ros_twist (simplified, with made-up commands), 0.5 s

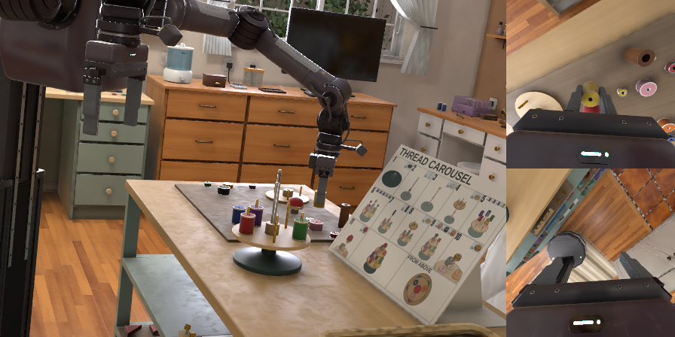R 367 -352 339, -1 0 -100, 0 -100 0, 110. L 514 542 60, -1 0 -100, 18 -98 -1, 30. Base. Camera 914 -1335 542, -30 93 -22, 94 33 13

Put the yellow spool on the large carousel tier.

right_twist: {linear: {x: -0.001, y: -0.002, z: 0.000}, angular: {x: 0.00, y: 0.00, z: 0.00}}
right_gripper: {position: 0.110}
left_twist: {linear: {x: 0.027, y: -0.233, z: 0.070}, angular: {x: -0.01, y: 0.00, z: -0.26}}
left_gripper: {position: 0.001}
cmd_vel: {linear: {x: 0.000, y: 0.000}, angular: {z: 0.000}}
